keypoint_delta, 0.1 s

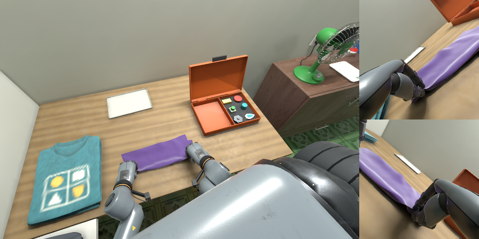R 45 728 315, -18 93 31, -45 -36 82, 0, tips 17 31 123, 23 46 123, 6 47 125, -13 48 121. L -206 729 237, -5 95 31, 15 32 -94, 0, tips 16 -40 125, 24 -54 125, 6 -52 126, -13 -48 121. Base. Camera 755, 0 81 58, 100 0 0

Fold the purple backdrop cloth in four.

R503500494512511477486490524t500488500i503526503m500524501r498523502 L500500500500500500500500501t503480493i499510496m500507497r500500500 B500500500
